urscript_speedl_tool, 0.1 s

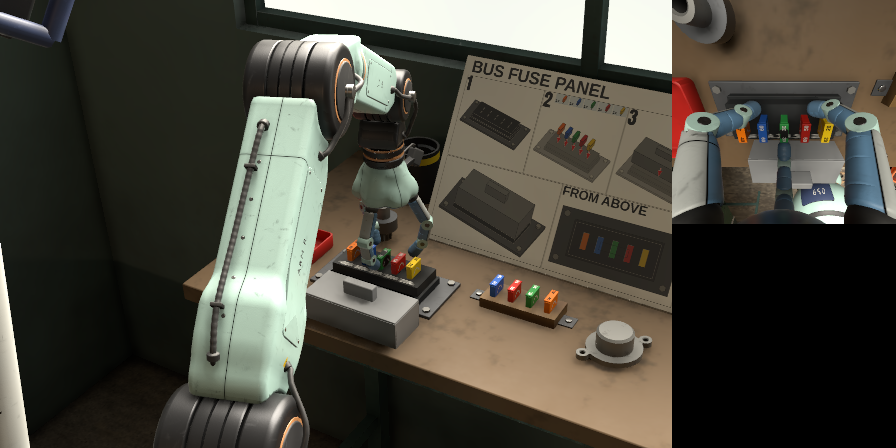R 30 809 1278, 0 100 -1, 45 0 -89, 61, tips 0 -38 146, 33 19 147, -33 19 147. Base. Camera 866, -3 51 86, 100 6 0

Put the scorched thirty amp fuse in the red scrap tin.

speedl(in_tool([-0.001, -0.002, 0.007, 0.00, 0.00, 0.00]), a=5)
rq_move(164)
set_thumb([0.000, 0.000, 0.000])
set_index([0.000, 0.000, 0.000])
set_middle([0.000, 0.000, 0.000])
set_base([0.000, 0.000, 0.00])
